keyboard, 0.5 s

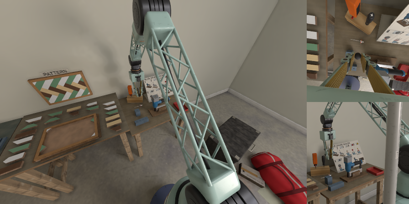R -146 633 850, 2 100 -2, 90 -1 44, 27. Base. Head -18 41. Camera 867, 0 66 75, 100 0 0

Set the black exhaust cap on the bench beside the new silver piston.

> a28 f114 s6 x8
